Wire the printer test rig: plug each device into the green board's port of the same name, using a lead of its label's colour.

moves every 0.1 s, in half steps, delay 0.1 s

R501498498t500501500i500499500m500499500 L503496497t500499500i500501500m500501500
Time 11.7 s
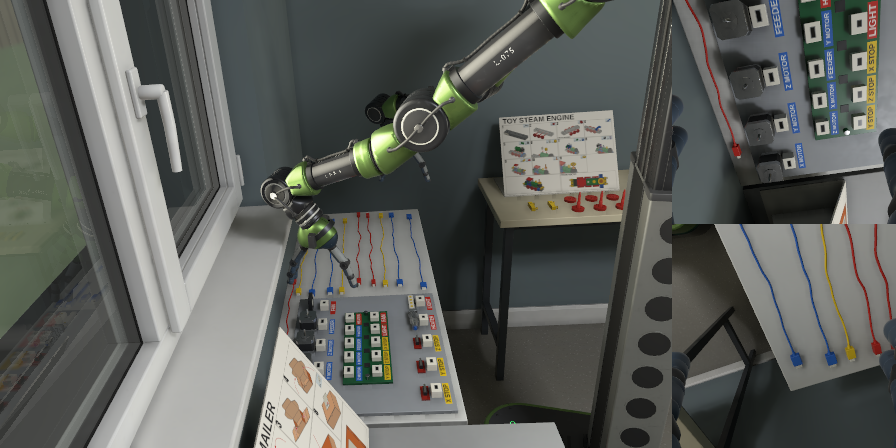C526 R544667675500600500405500530126t500425646i512574647m488574647e593584629 L480667527500600500595500470126t500575645i512426647m488426647e538573509

R500502500498506509500t500509500i500491500m500491500 L500498506507494504500t500491500i500509500m500509500
R495508504495514525500t500512500i500488500m500488500 L493498519520482511500t500488500i500512500m500512500
R492512507491522540500t500511500i500489500m500489500 L491496534534472517500t500489500i500511500m500511500
R485512507490526549500t500510499i500490499m500490499 L492490544544466520500t500489500i500511500m500511500
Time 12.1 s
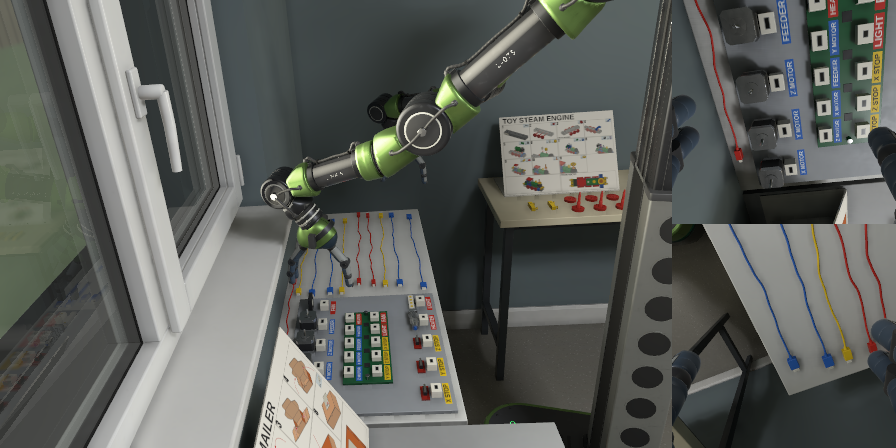C526 R543669676486599497408488538107t500437646i512561647m488561647e596586629 L478667531494599511598508480108t500563646i512438647m488438647e541578506

R485510505488528556500t500511500i500489500m500489500 L499482552551464524500t500489500i500511500m500511500
R481508499489528560500t500511500i500489500m500489500 L505474559556464527500t500489500i500511500m500511500
R477502494489528562500t500512500i500488500m500488500 L511468566561466528500t500489500i500511500m500511500
R476498490489530562500t500511500i500489500m500489500 L516458568561468530500t500489500i500511500m500511500
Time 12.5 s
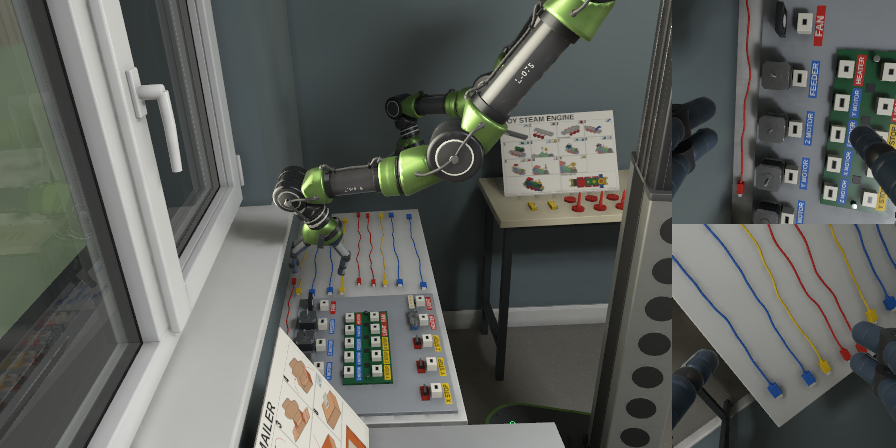C526 R539670676459591496421466551084t500449646i512550647m488550647e606592626 L478664540478592534597523501085t500552646i512450647m488450647e556590500

R475492485489530562500t500511500i500489500m500489500 L521450569563468529500t500489500i500511500m500511500
R473488481490530564500t500511500i500488500m500488500 L523444570564468531500t500489500i500512500m500512500
R474482476490530564500t500512500i500488500m500488500 L524438572563466529500t500489500i500512500m500512500
R475478472492530563500t500512500i500488500m500488500 L524434572561464530500t500488500i500512500m500512500
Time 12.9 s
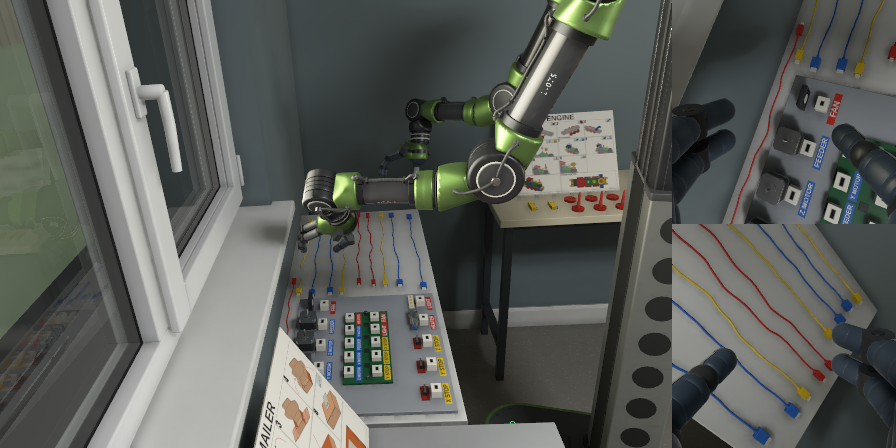C526 R534668673430571500446447565057t500462646i512536647m488536647e616598620 L481655553456570556590534529059t500539646i512463647m488463647e573598496

R476474470492532563500t500512500i500488500m500488500 L521430569561462528500t500488500i500512500m500512500
R475470466493534561500t500509500i500492500m500492500 L518426566559460528500t500487500i500512500m500512500
R477466465495538560500t500510497i500492498m500492498 L516424562556458527500t500494499i500505499m500505499
R481464466496540557500t500504500i500496500m500496500 L517422557556454525500t500484495i500513497m500513497
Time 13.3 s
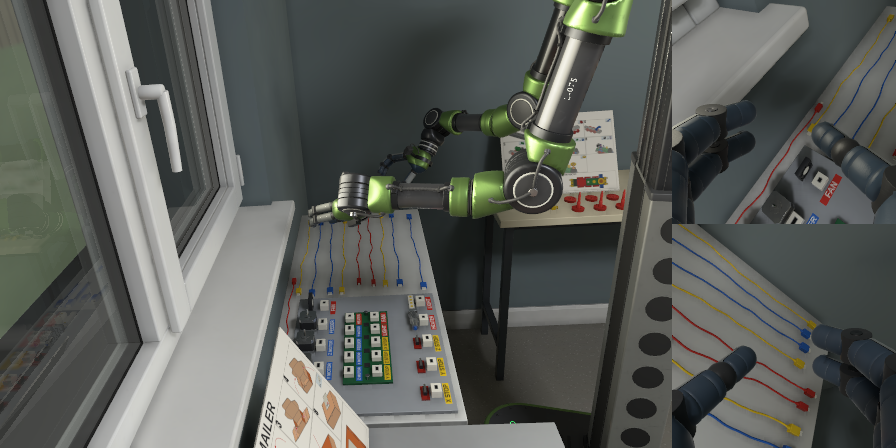C526 R528662668410540515484436575031t500476645i512524646m488524646e625602609 L483641566431539561573531561032t500524646i512476647m488476647e588603493

R485462465498542555500t500508498i500493499m500493499 L520420554554452521500t500494498i500504499m500504499
R489460464497546553500t500517494i500486496m500486496 L524416553552452520500t500486495i500511497m500511497
R491456463498548551500t500504499i500496499m500496499 L529412554549452517500t500505502i500498501m500498501
R495454462499550546500t500495502i500503501m500503501 L533408555548452515500
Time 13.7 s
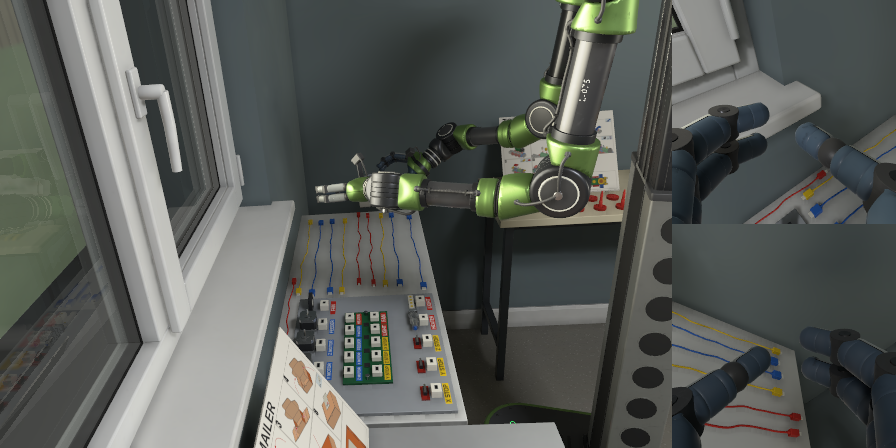C526 R526656664408517535518438576010t500488641i512515644m488515644e634604597 L486629574415518550553519583013t500514642i512484645m488484645e599604490

R497450463500552542500 L537402554547450511500i500495502m500495502
R499446463500554535500 L540396551547450509500
R501450468500546527500 L537408541537458506500
R503462476499534519500 L527430527526470503500
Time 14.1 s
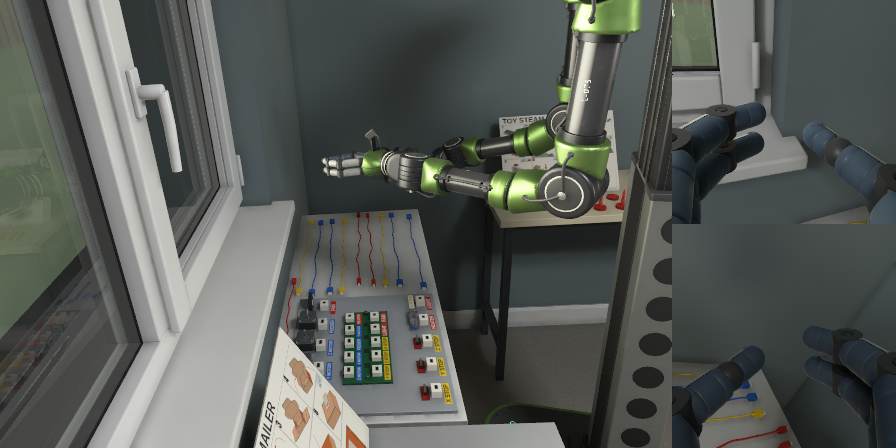C526 R525647659421499561551445566026t500478645i512521646m488521646e642604589 L491613582404503527527498596026t500522645i512479646m488479646e602604490

R504472486500522513500 L517448516518480503500
R502478491500514508500 L512458511513486502500
R502480491500512506500 L511466509511488501500
R501480489500512506500 L511472509510488499500
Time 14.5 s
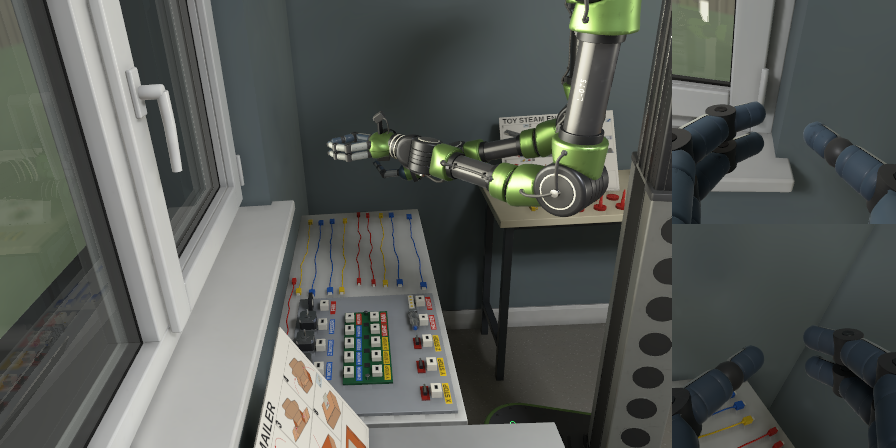C526 R526643658429494570562449559027t500478645i512521646m488521646e645604588 L494605584401500517517488598026t500522645i512479646m488479646e601604491

R502478491498512507500 L511470507508488498500
R502478491500512506500 L511468507508488498500
R502472491498516507500 L511460509510486497500
R500452487497526511500 L519434515519474494500
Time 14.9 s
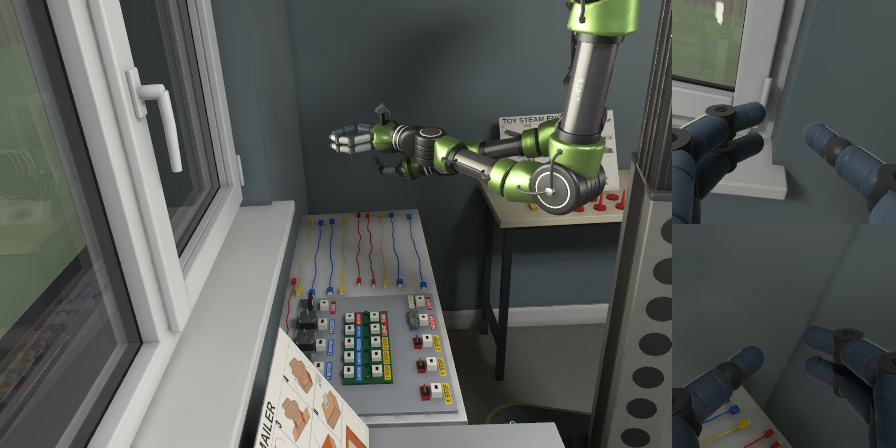C526 R526639656435493576569452555027t500478645i512521646m488521646e647604588 L495600586400500509509483598026t500522645i512479646m488479646e600604493

R501426483493540517500 L527408519526460488500
R502408480489548520500 L534388521530452481500
R506400477482552518500 L536382523527448471500
R508396477477552513500 L540382521522452462500
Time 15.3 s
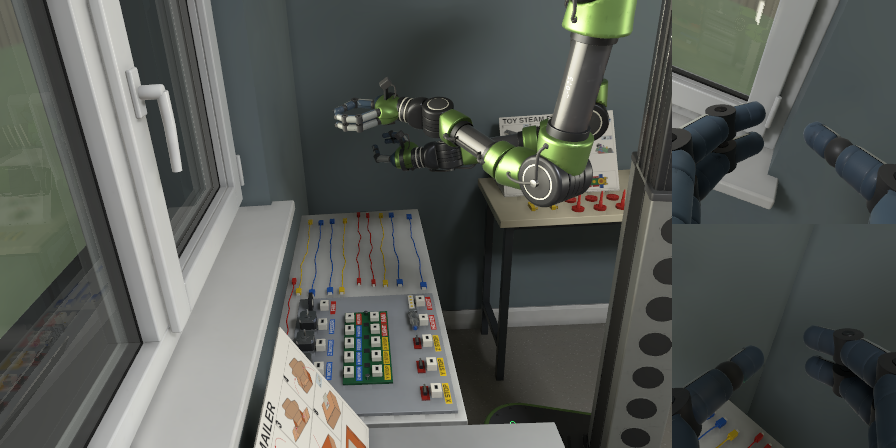C526 R527627654454492589583462539027t500478645i512522646m488522646e648603590 L499585588401509488485470594026t500522645i512479646m488479646e596602504

R509396474469550509500 L539386520516456456500
R508396472464548507500 L538394516511468453500
R508400471461542503500 L531408512506478457500
R508410471460534499500 L523434508503488468500
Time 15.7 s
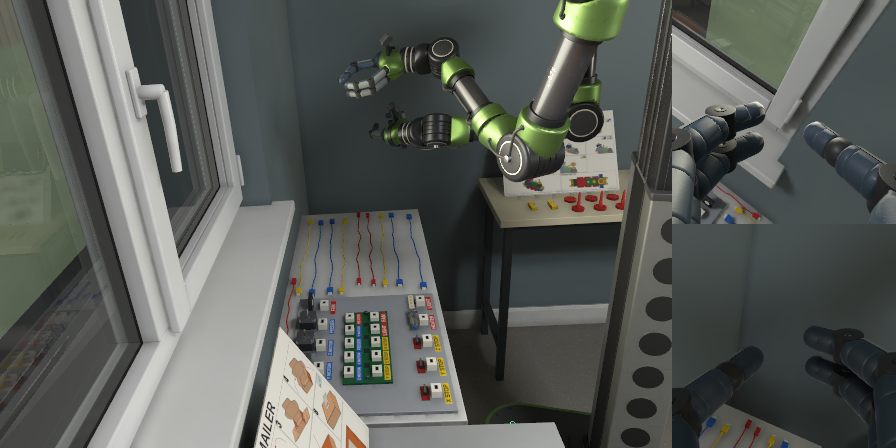C526 R528609650482510598594472520027t500478645i512522646m488522646e642604593 L505566592412536469457471586026t500522645i512479646m488479646e590596523

R507426475466524498500 L513460502500492479500
R505450482476514497500 L508480498
hold
hold
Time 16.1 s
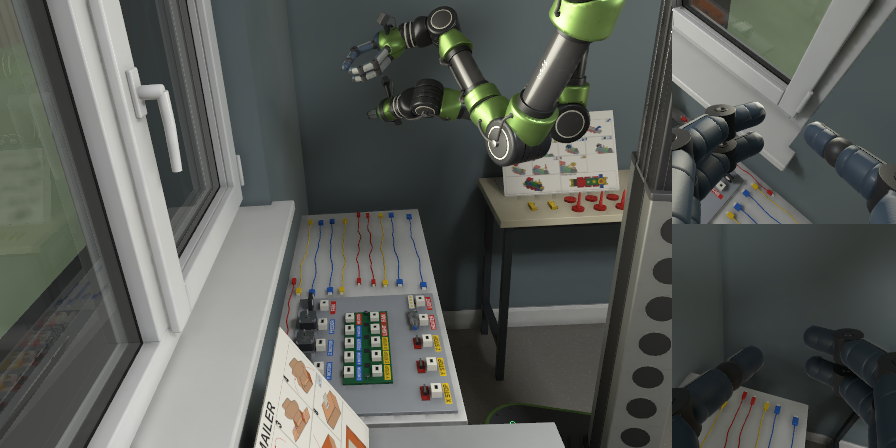C526 R529602648490523597595473516027t500478645i512522646m488522646e635604593 L506563592416542467453474585026t500522645i512479646m488479646e588593529

hold
hold
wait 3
R503496495 L503498495
hold
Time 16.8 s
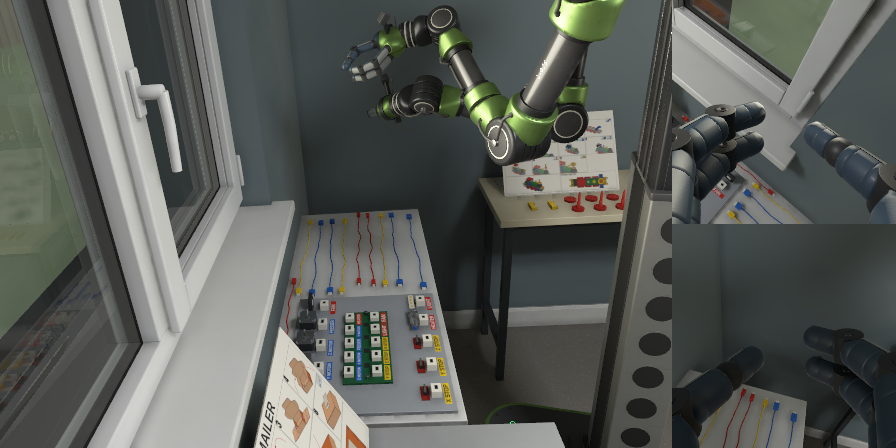C526 R529601648491524597595473516027t500478645i512522646m488522646e635604593 L506563592416542466453474584026t500522645i512479646m488479646e588593529

L503498495
hold
hold
B500499500
B502494503
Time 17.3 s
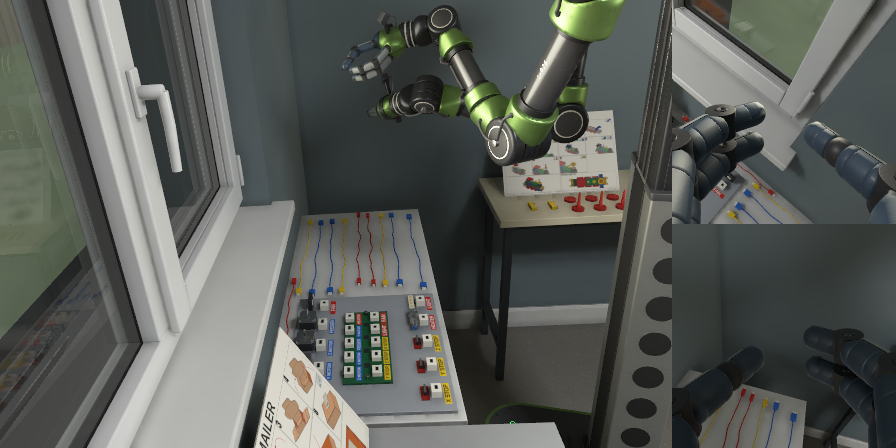C526 R529601648491524597595473516027t500478645i512522646m488522646e635604593 L506563592416542467453474584026t500522645i512479646m488479646e588593529

B505486507
B508476512
B511467516
B514458520
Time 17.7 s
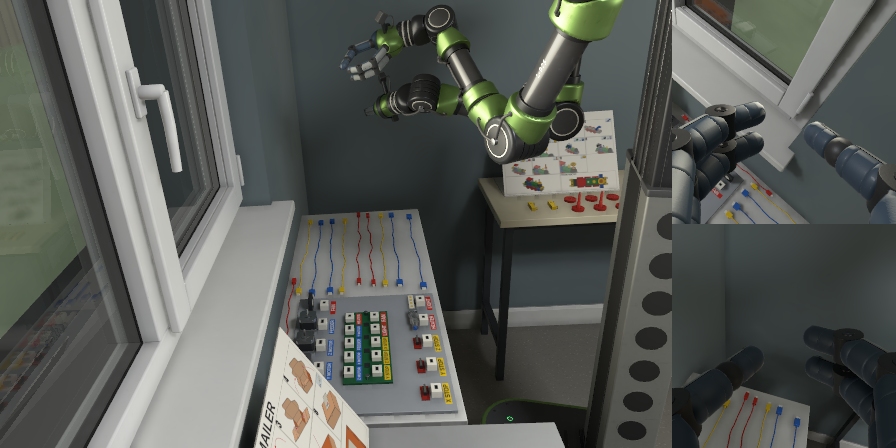C526 R525601652488523596594473519027t500478645i512522646m488522646e633604602 L504563595417542464451473583026t500522645i512479646m488479646e588593537

B517451523
B519445526
B521441528
B522439530
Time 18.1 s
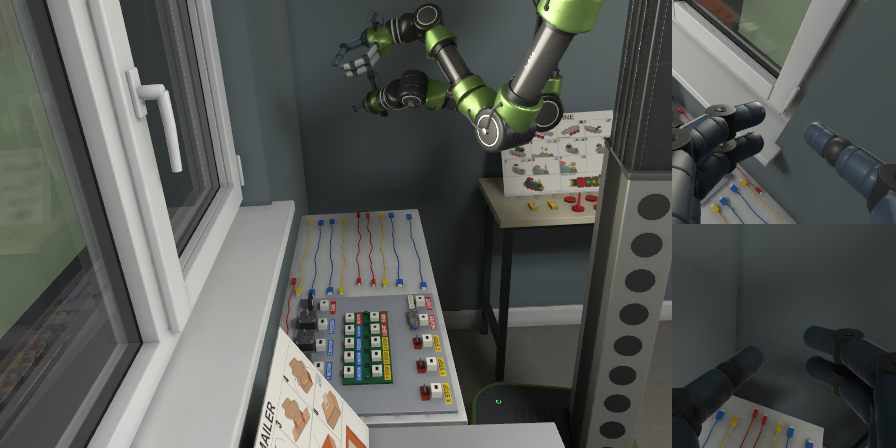C526 R516601668481524595593473526027t500478645i512522646m488522646e627604625 L499563610420542458445474579026t500522645i512479646m488479646e587593557

B522438531
B522439530
B521441528
B519445527
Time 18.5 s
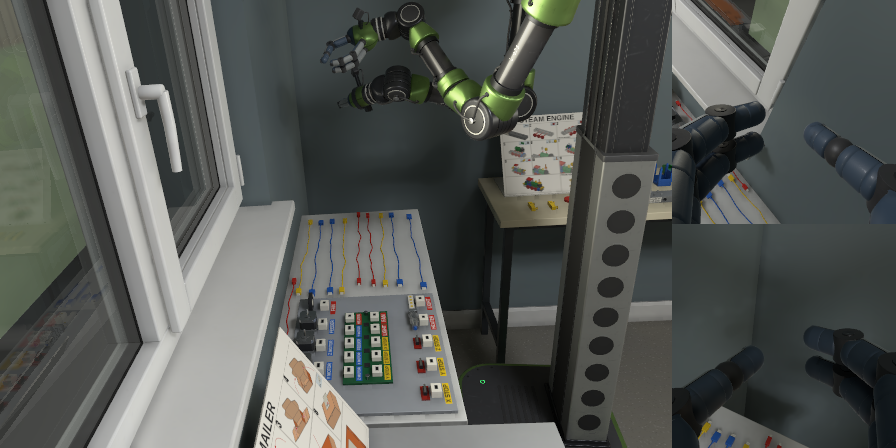C526 R502601686471524593590473535027t500478645i512522646m488522646e618604651 L491563627424542450437474573026t500522645i512479646m488479646e584593579

R503498495 B517450524
B515457521
B512465517
L503498491 B509474513
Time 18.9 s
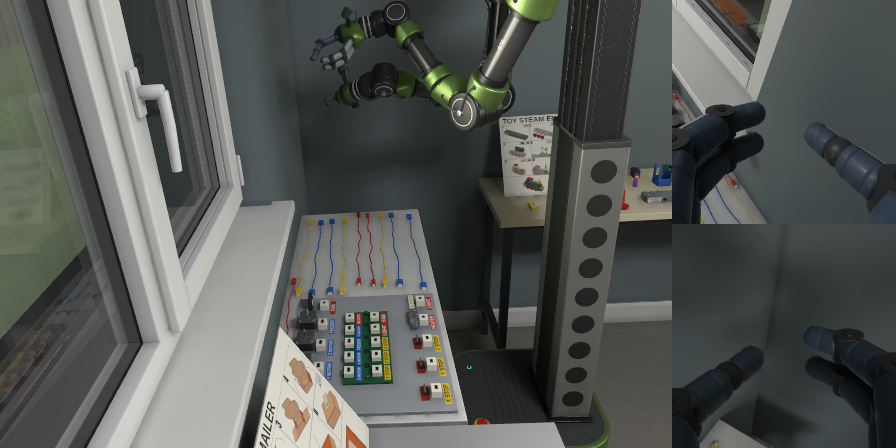C526 R494602696467524591588473539027t500478645i512522646m488522646e610604669 L486563636427542446434474570026t500522645i512479646m488479646e581593595

B505483508
hold
hold
hold
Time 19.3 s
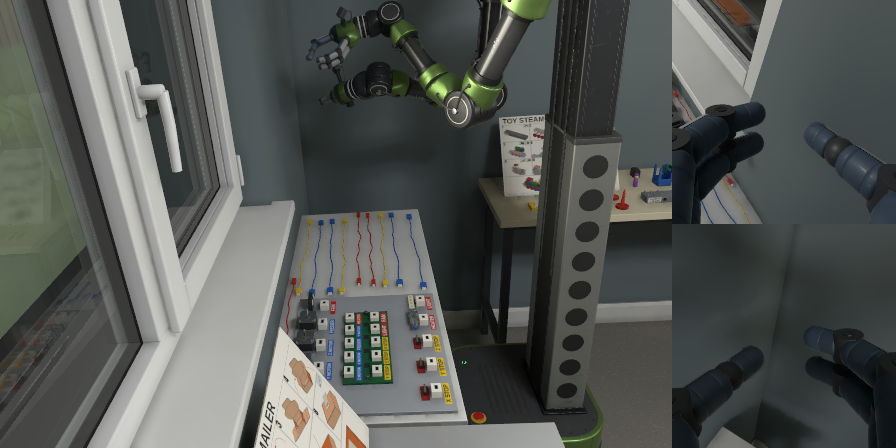C526 R491601698465524591587473541027t500478645i512522646m488522646e608604673 L484563637428542445433474569026t500522645i512479646m488479646e580593598

hold
hold
hold
hold
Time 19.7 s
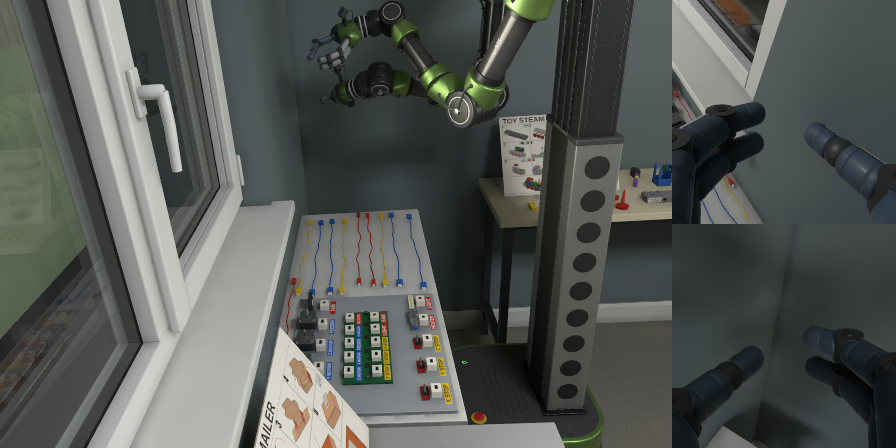C526 R492601697465524591587473541027t500478645i512522646m488522646e608604673 L484563637428542445433474569026t500522645i512479646m488479646e580593598

hold
hold
hold
hold
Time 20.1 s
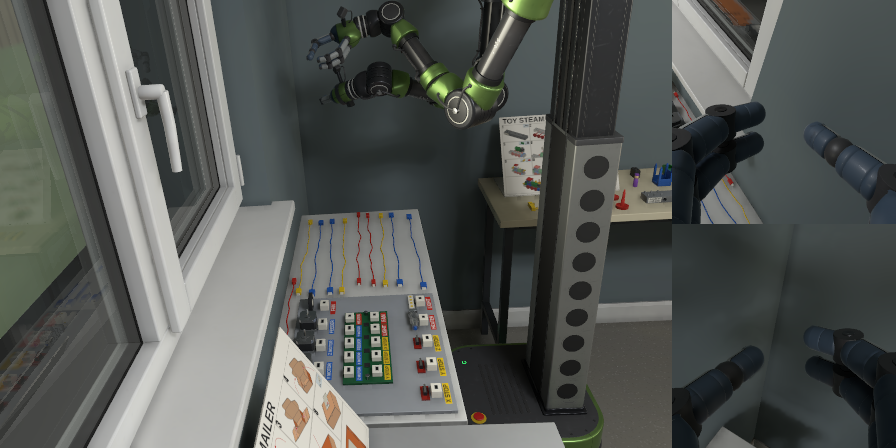C526 R492601697465524591587473541027t500478645i512522646m488522646e608604673 L485563637428542445433474569026t500522645i512479646m488479646e580593599

hold
hold
hold
R502502499 L504502499
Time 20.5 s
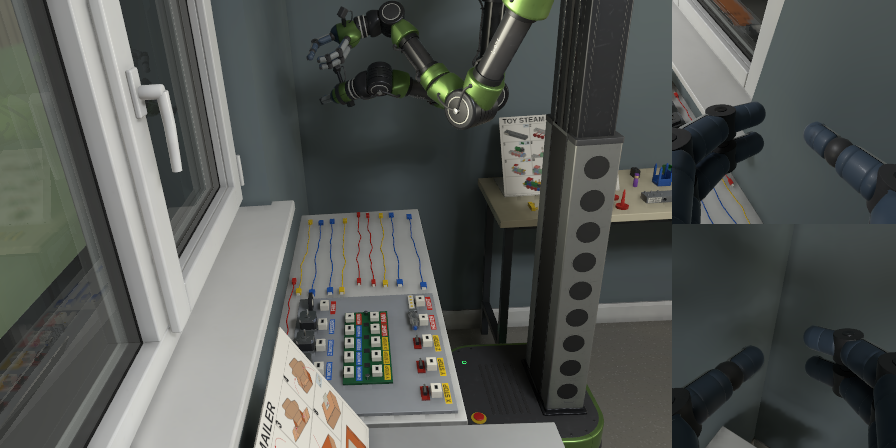C526 R491601697465524591587473541027t500478645i512522646m488522646e608604673 L484563637428542445433474569026t500522645i512479646m488479646e580593599

R503508497e498510501 L503508497e500510500
R503518497e498520501 L503518497e500520500
R503528497e498532499 L503528497e498530501
R501536498e498540499 L501536498e498538501
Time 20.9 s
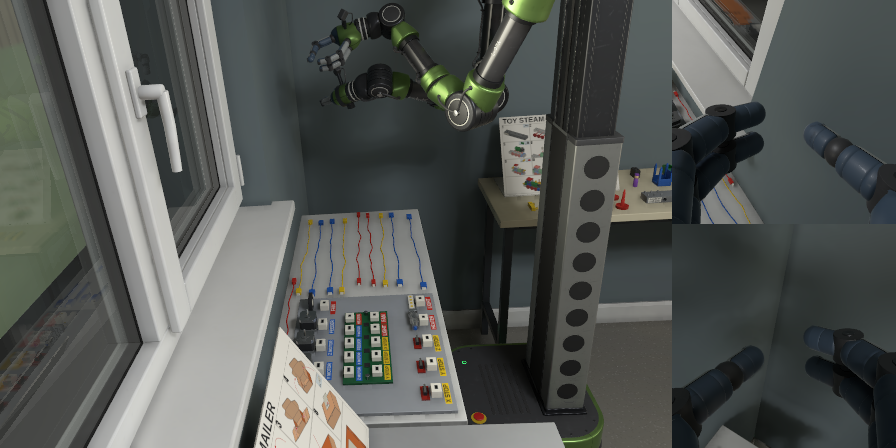C526 R492605697465524591587473541027t500478645i512522646m488522646e608607673 L485566637428542445433474569026t500522645i512479646m488479646e580596598

R501544498e498546499 L501544498e498546501
R502552499e500552500 L501554498e499552498
R504560499e500554500 L503562497e501556498
R504564499e502556499 L503564497e503558495
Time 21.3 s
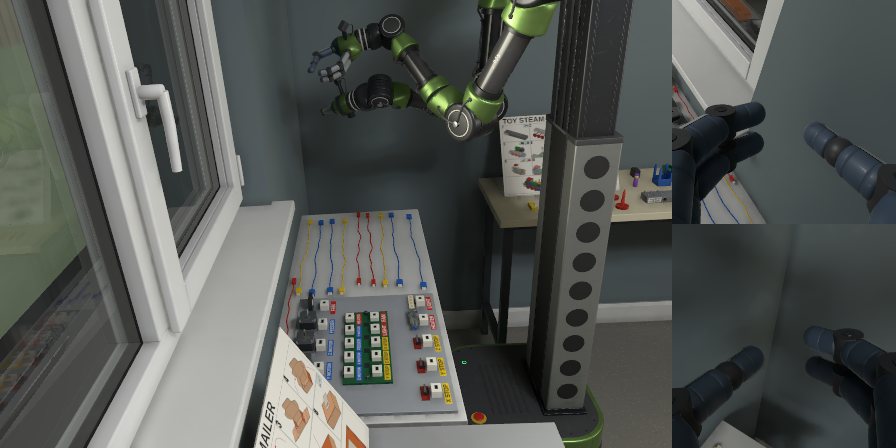C526 R492614697465524591587473541027t500478645i512522646m488522646e608614673 L484576637428542445433474569026t500522645i512479646m488479646e580604598

R503562497e500556500 L504562499e501558498
R501556498e498556501 L504556499e500556500
R501552498e498556499 L504554499e498556501
R501552498e498556499 L501554498e498556501
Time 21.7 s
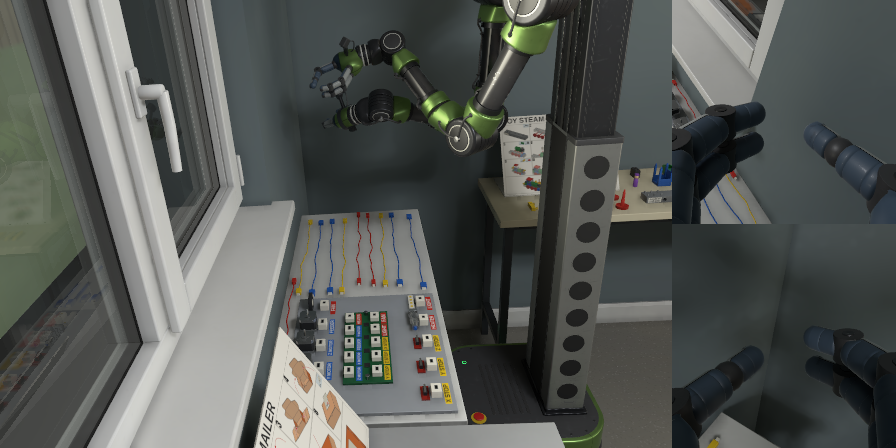C526 R492624697465524591587473541027t500478645i512522646m488522646e609624673 L485585637428542445433474569026t500522645i512479646m488479646e580613598

R501554498e498556501 L501554498e498556501
R501556498e498556501 L501556498e500556500
R502554499e498556501 L503552497e498554501
R504554499e500556500 L503554497e500556500
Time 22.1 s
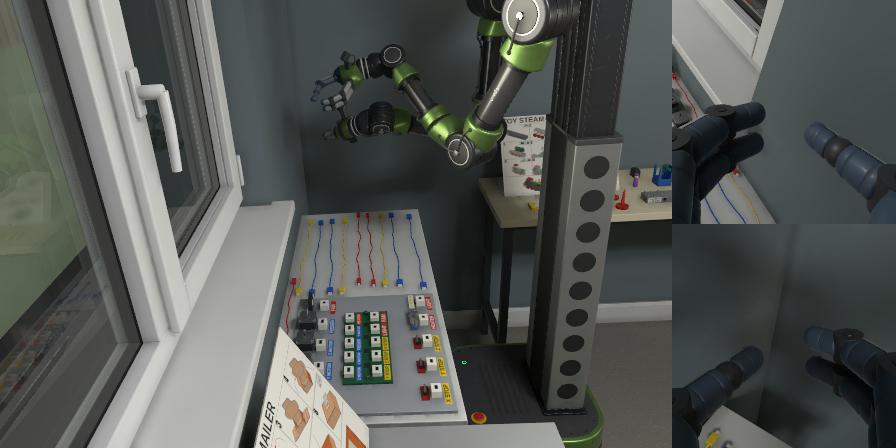C526 R492632697465524591587473541027t500478645i512522646m488522646e608633673 L484593637428542445433474569026t500522645i512479646m488479646e580622598

R504552499e498556501 L503552497e498556501
R503554497e498556501 L503556497e500556500
R501554498e498556499 L501554498e500556500
R501556498e498556501 L502556499e500556500
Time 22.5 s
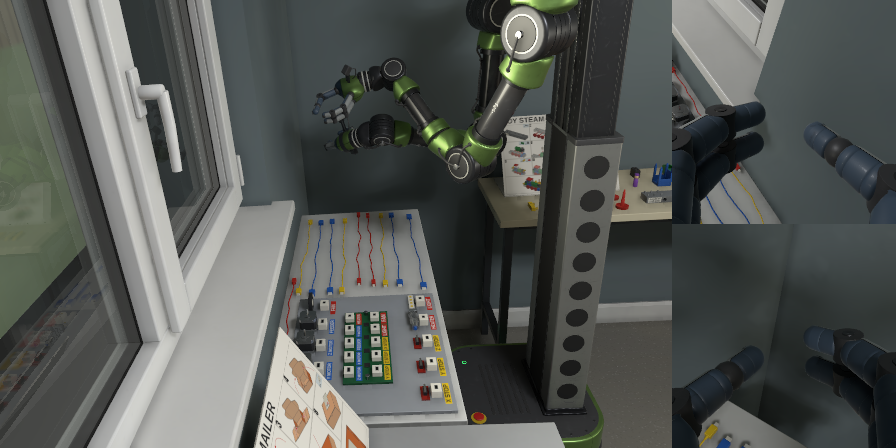C526 R492642697465524591587473541027t500478645i512522646m488522646e609642673 L485604637428542445433474569026t500522645i512479646m488479646e580631598

R501554498e498556501 L502554499e498556501
R502552499e498556501 L504554499e498556501
R502554499e498556501 L503554497e500556500
R502552499e498556501 L503554497e500556500
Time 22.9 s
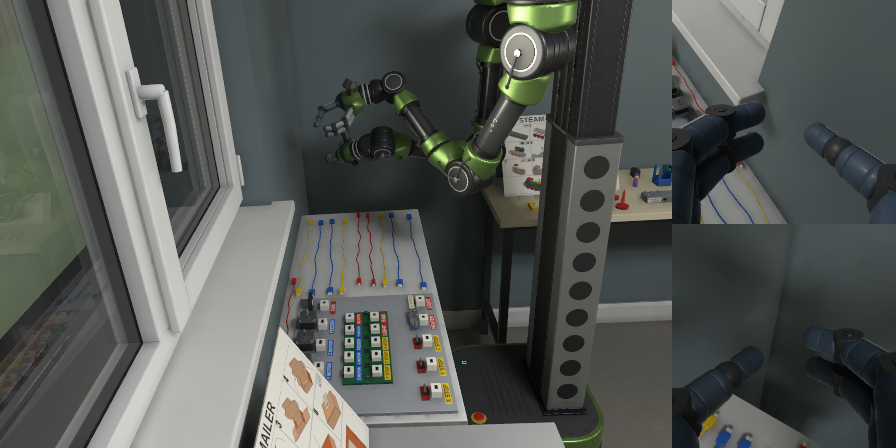C526 R492651697465524591587473541027t500478645i512522646m488522646e609651673 L485613637428542445433474569026t500522645i512479646m488479646e580641598

R501556498e498556501 L501556498e500556500
R501552498e498556501 L501554498e498556501
R501554498e498556501 L501554498e498556501
R501554498e500556500 L501554498e500556500
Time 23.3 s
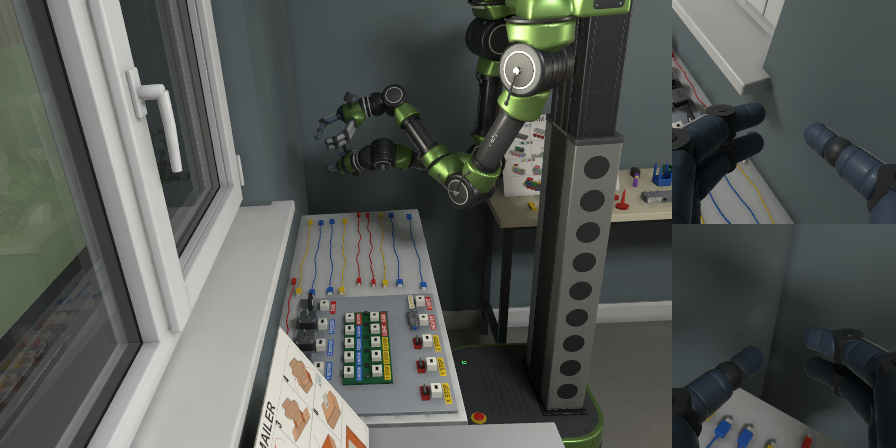C526 R492660697465524591587473541027t500478645i512522646m488522646e608660673 L485622637428542445433474569026t500522645i512479646m488479646e580650598

R504556499e500556500 L502556499e500556500
R504554499e500556500 L504554499e500556500
R504552499e500556500 L504554499e498556501
R501554498e498556499 L503554497e500556500
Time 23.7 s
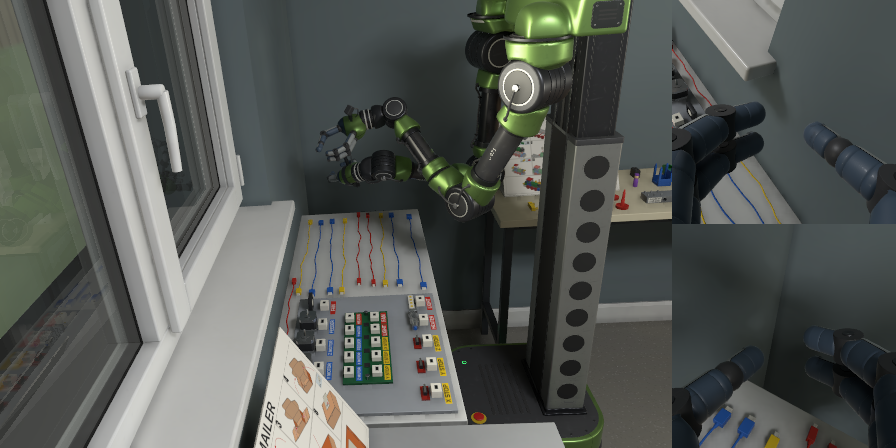C526 R492668697465524591587473541027t500478645i512522646m488522646e609669673 L485630637428542445433474569026t500522645i512479646m488479646e580659598

R501554498e498556499 L501554498e498556501
R501554498e498556499 L501554498e498556501
R502554499e498556501 L501556498e498556501
R502552499e498556501 L502554499e498556501
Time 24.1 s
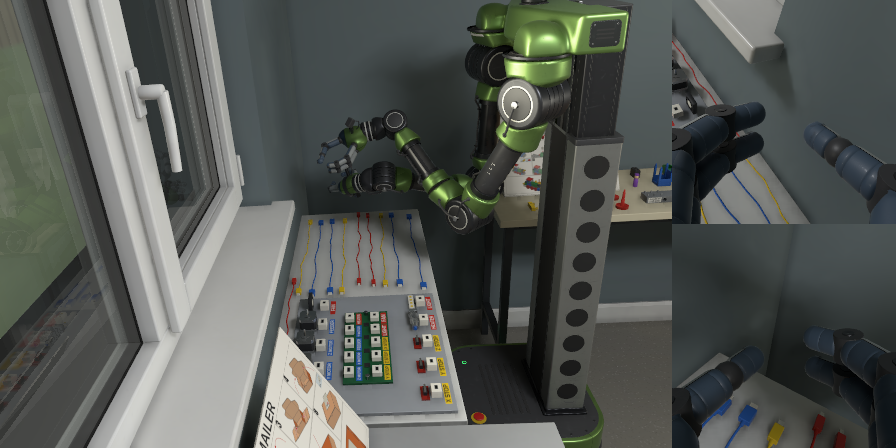C526 R492677697465524591587473541027t500478645i512522646m488522646e609679673 L485639637428542445433474569026t500522645i512479646m488479646e580668598

R502554499e498556501 L502552499e498556501
R501550498e498556499 L502548499e499554502
R501544498e496556499 L501544498e497552503
R501534498e496548499 L503536497e497546503
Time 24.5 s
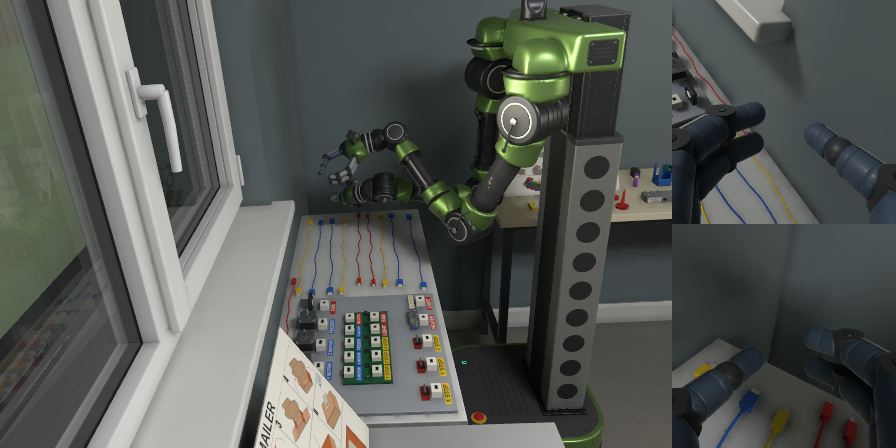C526 R492687697465524591587473541027t500478645i512522646m488522646e608688673 L485648637428542445433474569026t500522645i512479646m488479646e580677598

R502526499e498536499 L503526497e497534503
R502516499e498522501 L502516499e499520502
L502508499
hold
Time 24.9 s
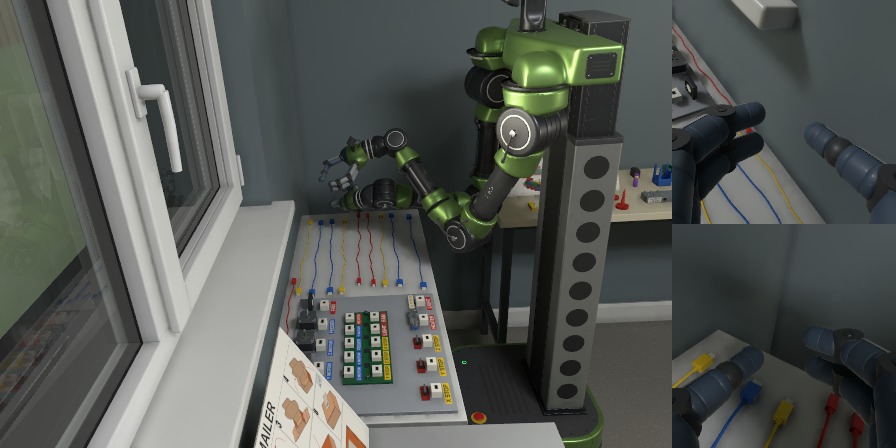C526 R492689697465524591587473541027t500478645i512522646m488522646e608693673 L485651637428542445433474569026t500522645i512479646m488479646e580681599

hold
R471514502494502493500 L500504479501500489500
R439526506485504486500 L494508460500498479500
R396534508474508475500 L486520439498494465500
R370536506465510467500 L478532434493490456500
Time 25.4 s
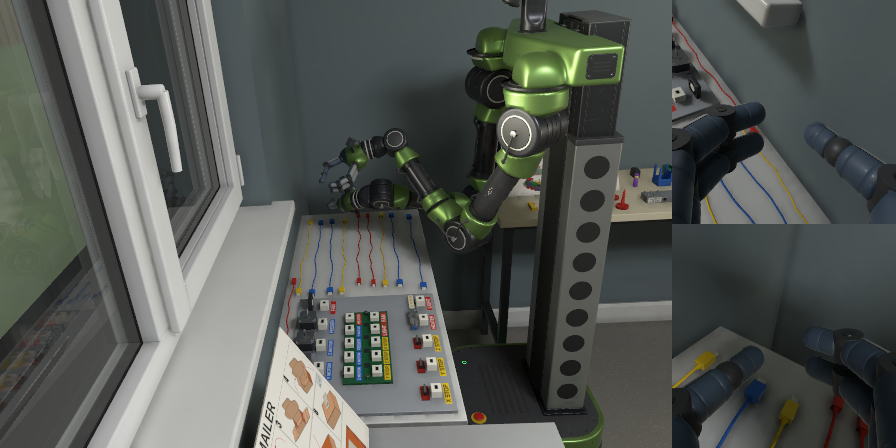C526 R484693698469532590586470540027t500478645i512522646m488522646e598692671 L484653632432548444430480568026t500522645i512479646m488479646e578681598

R374548504467510468500 L475546443488486453500
R396564502474506476500 L473556460483484457500
R435574501 L480560481481486466500
R466568500492500494500 L488556495484490474500
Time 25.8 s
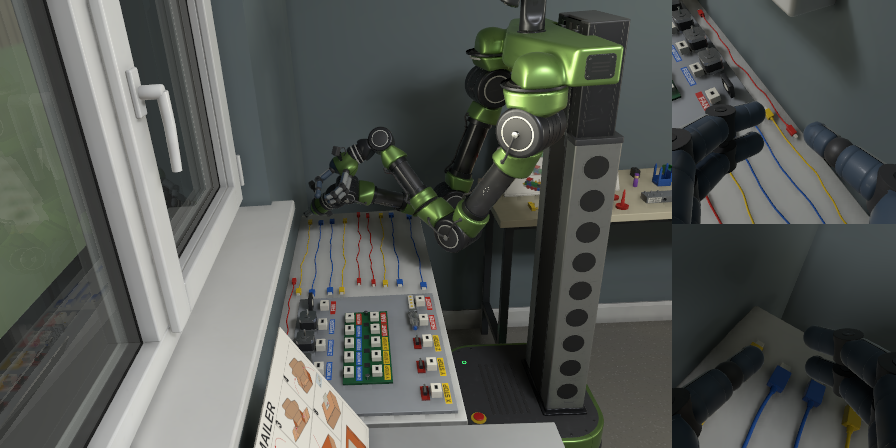C526 R465703699480549585583463541027t500478645i512522646m488522646e576686669 L480662625450558435422504563026t500522645i512479646m488479646e571678599

R489548499 L494538500489494483500
hold
L499506498
hold
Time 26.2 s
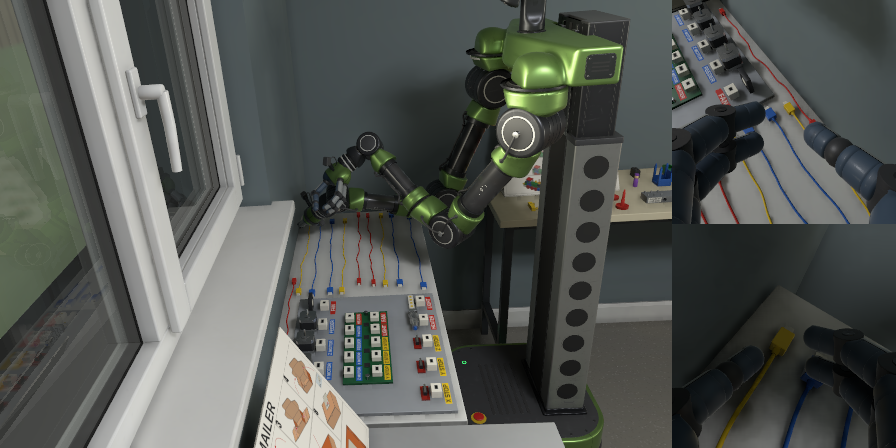C526 R464709699480550584583463542027t500478645i512522646m488522646e575686669 L479667625457558431421513560026t500522645i512479646m488479646e569677600

hold
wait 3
R501498498 L502500501
hold
hold
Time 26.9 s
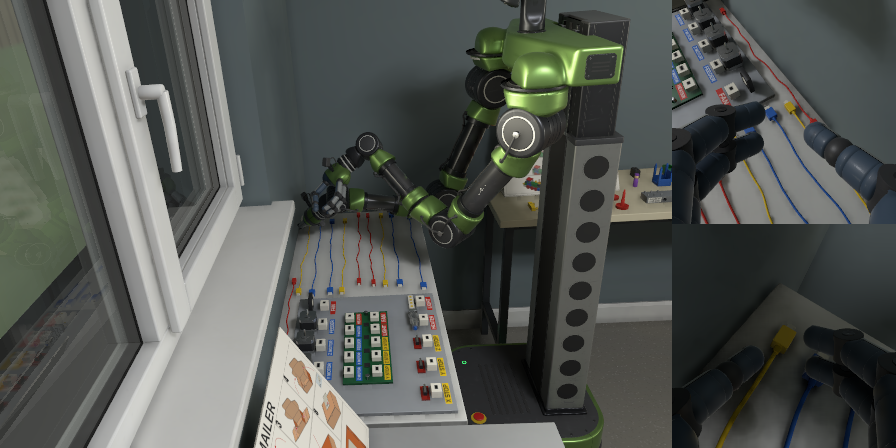C526 R464709699480550584583463542027t500478645i512522646m488522646e575686669 L479667625457558431421513560026t500522645i512479646m488479646e569677600

hold
hold
R495498512501494502500t500502500i500499500m500499500
R490500524501490502500t500508497i500494498m500494498
R489506541501488502500t500503499i500498499m500498499
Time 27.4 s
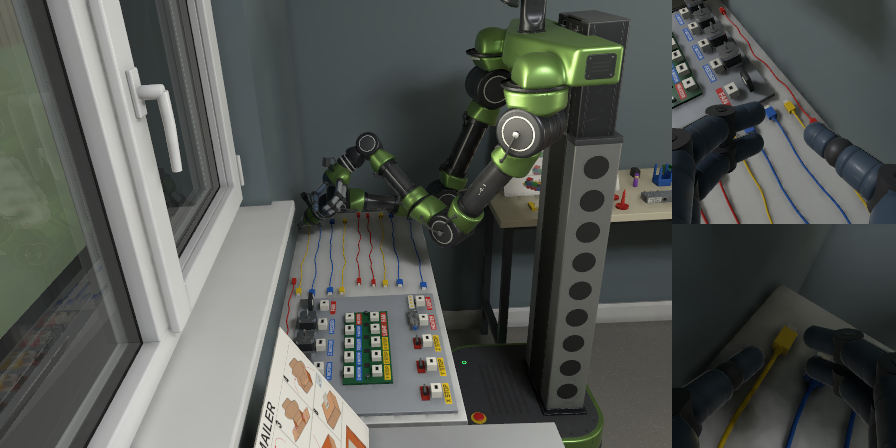C526 R463710701477550583582463545020t500481644i512519646m488519646e575686670 L479667625457558431421513560026t500522645i512479646m488479646e569677600

R492512550500490500500t500509497i500492498m500492498
R497520540t500497501i500502501m500502501
R499522525500496500500t500496502
R500520508
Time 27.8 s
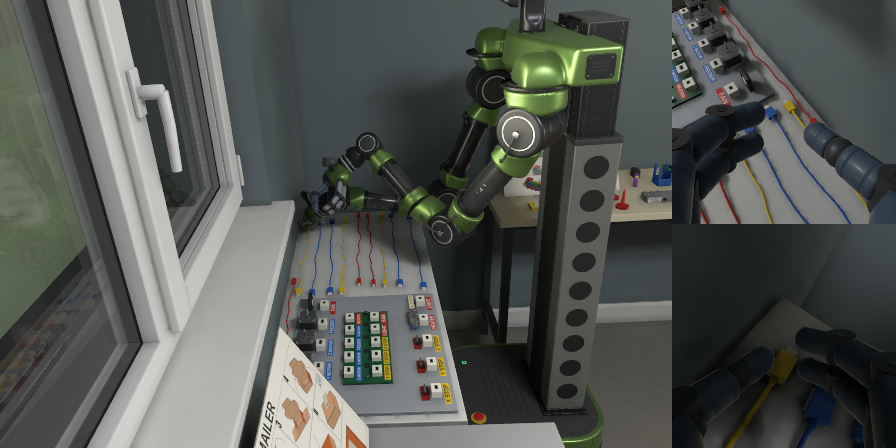C526 R462712707474550583580463548019t500482644i512518646m488518646e576686672 L479667625457558431421513560026t500522645i512479646m488479646e569677600

R501514502i500502501m500502501
R502508499
hold
hold
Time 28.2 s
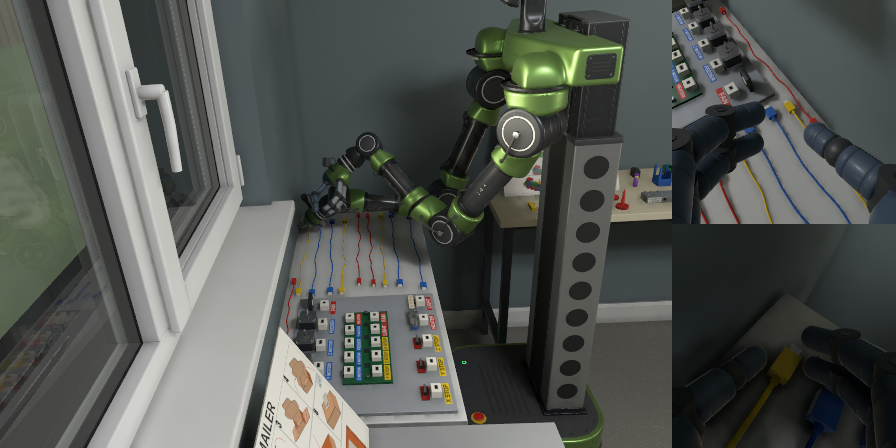C526 R461714707473550583580464548023t500480645i512520647m488520647e577686672 L479667625457558431421513560026t500522645i512479646m488479646e569677600

R504502499t500501500
R506502498t500506498i500495499m500495499
R508502500t500513495i500489497m500489497
R508500500t500520491i500484494m500484494
R506498498t500496502i500501501m500501501
Rt500491504m500503501
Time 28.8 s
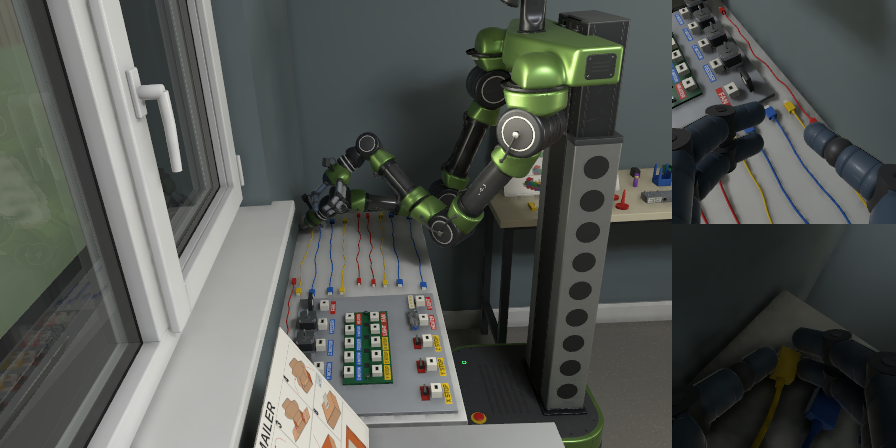C526 R462715707473550582580463548004t500491641i512509643m488515645e578687672 L479667625457558431421513560026t500522645i512479646m488479646e569677600

Rt500488505m500503501
Rt500494502
Rt500495501m500501500
Rt500496501
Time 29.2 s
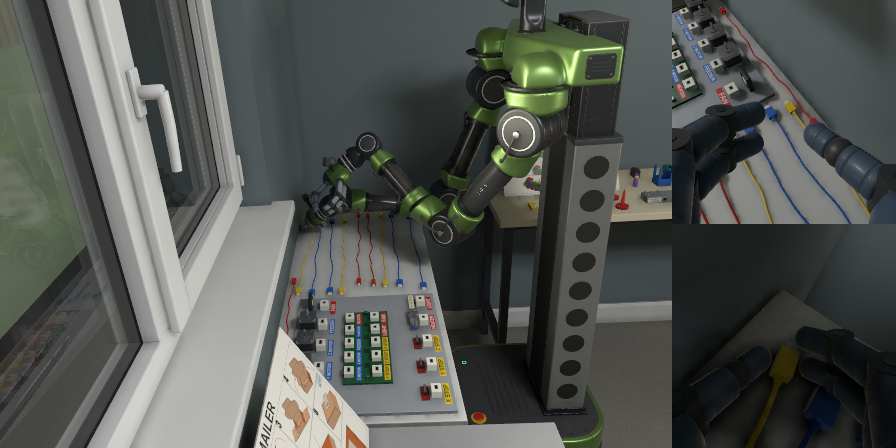C526 R463714707473550583580463548018t500482645i512517647m488518646e578687672 L479667625456558431421513560026t500522645i512479646m488479646e569677600

R501500498500502500500t500496501
R501498498500504500500
R501498496500506500500t500495501
R503500495500506500500
R503502495500506500500t500496501
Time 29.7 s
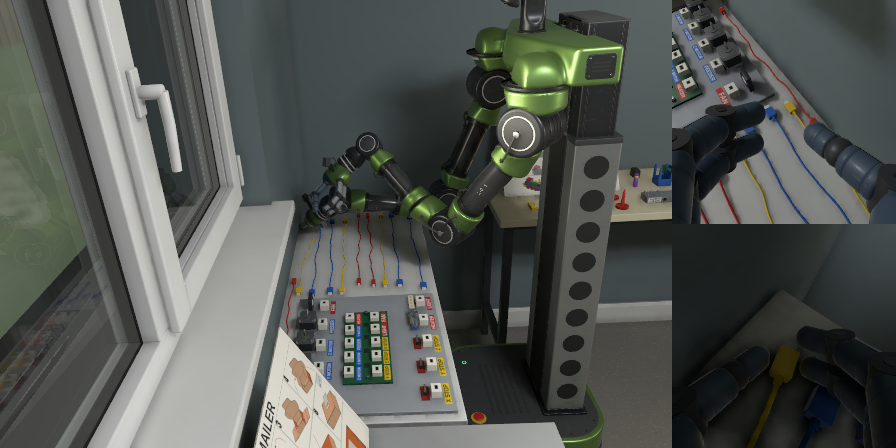C526 R463714707475550583581463546019t500481645i512517647m488518646e577686672 L479667625457558431421513560026t500522645i512479646m488479646e569677600

R503504495
R501506498
Rt500498501
hold
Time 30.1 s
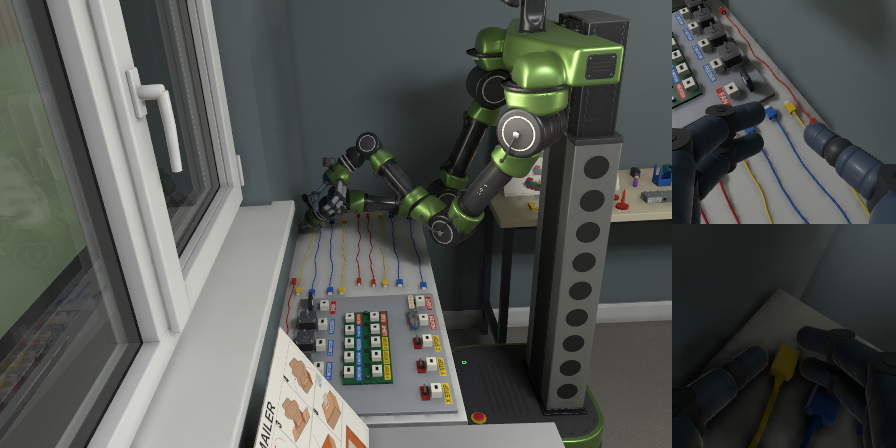C526 R462714707476549584582464544019t500481645i512517647m488518646e576686672 L479667625457558431421513560026t500522645i512479646m488479646e569677600

hold
Rt500499500i500506500m500481493
Rt500508500m500480491
Rt500520495m500480491
Rt500519495m500481489
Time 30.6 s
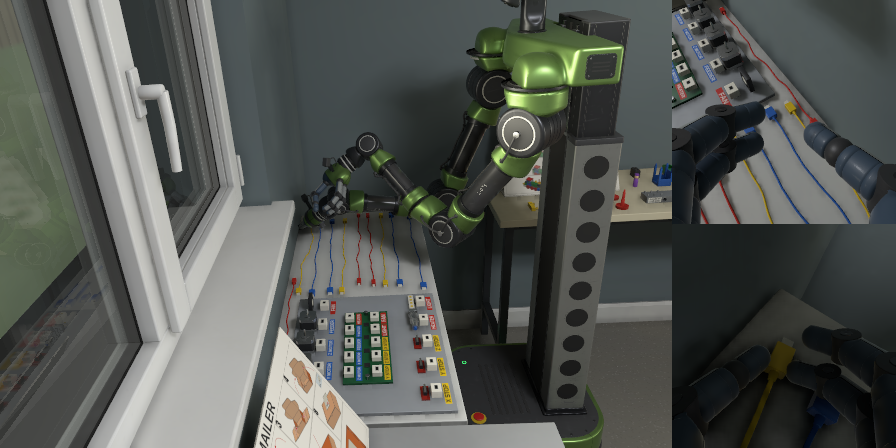C526 R462715707476550584582464545013t500485646i512522647m488509643e576686672 L479667625457558431421513560026t500522645i512479646m488479646e569677600

Rm500481489
Rt500514495m500478488
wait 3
Rt500519492m500479489
Rt500520491
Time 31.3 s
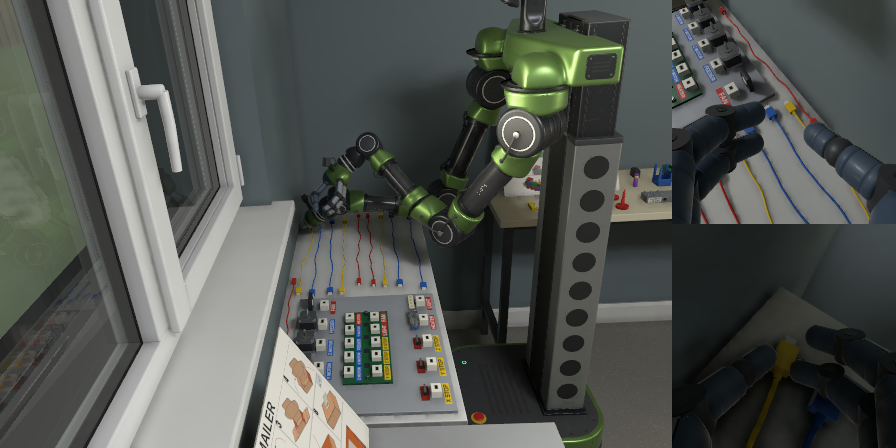C526 R462715707477550584582464545013t500487646i512523647m488510644e576686672 L479667625457558431421513560026t500522645i512479646m488479646e569677600

hold
Rm500478488
hold
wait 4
R510484505495504504500
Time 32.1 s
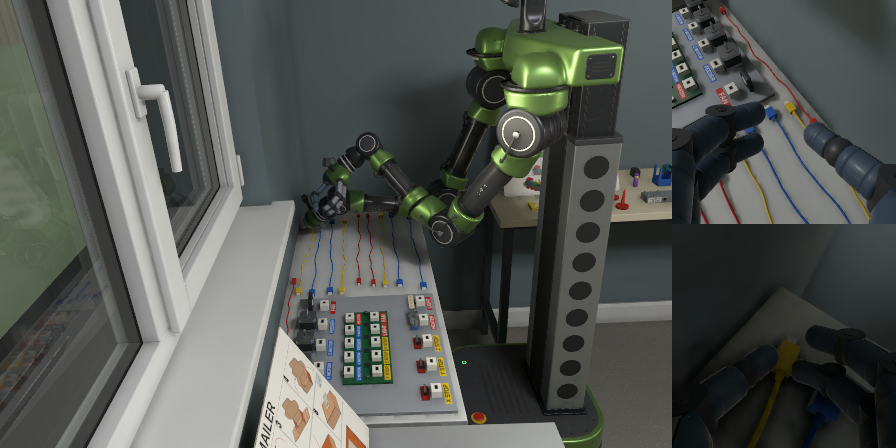C526 R462715707477550584582464545012t500488646i512523647m488511644e576686672 L479667625457558431421513560026t500522645i512479646m488479646e569677600

R516470512488510508500
R527462521476520518500
R535464527466528525500 L502500499
R544472529459536531500 L500512500498498501500
